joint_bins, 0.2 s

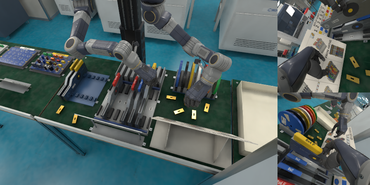R joints -19 76 -68 64 75 -66 -13, 391 270 1041, -1 0 -100, 0 100 0, 13, tips 15 33 124, 23 60 126, 7 60 125, -10 43 56, -22 41 51. L joints 83 56 -50 77 76 -91 -69, 439 504 1002, 12 12 -99, -71 70 0, 17, tips 15 -24 124, 15 -69 125, 6 -43 74, -10 -40 66, -22 -39 60. Torso joints 640. Base. Camera 927 424 1716, -55 -23 -80, -29 95 -7

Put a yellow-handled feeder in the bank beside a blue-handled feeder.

121 120 124 114 125 140 121 0 128 128 128 128 128 128 128 128 128 128 128 128 128 128 128 128 128 128 128 128 128 129 47 128 128 128 128 128 128 128 128 128 128 128 128 128 128 128 127 128 128 128
